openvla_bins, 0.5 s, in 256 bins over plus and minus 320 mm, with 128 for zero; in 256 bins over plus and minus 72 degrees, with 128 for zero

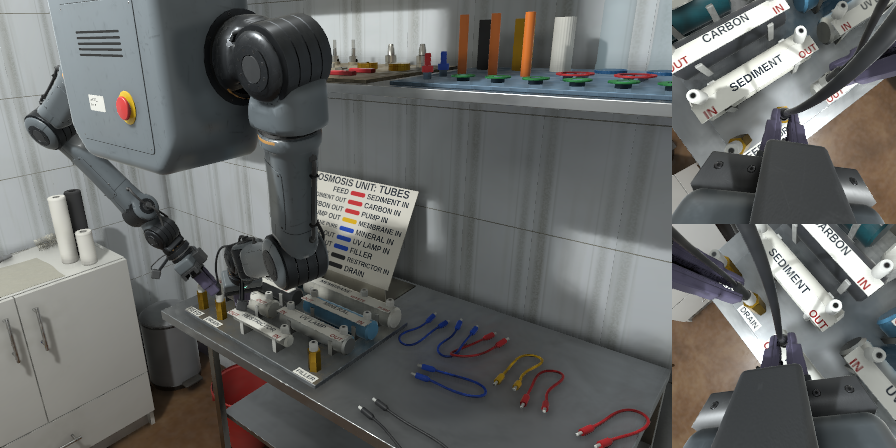R -250 200 1399, -15 60 79, 95 -14 29, 12. L -338 178 1464, 59 74 31, 6 35 -94, 12. Base. Camera 1615, -3 -94 -35

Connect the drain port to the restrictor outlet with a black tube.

127 122 128 130 128 129 1 128 123 128 129 128 127 0 128 128 128
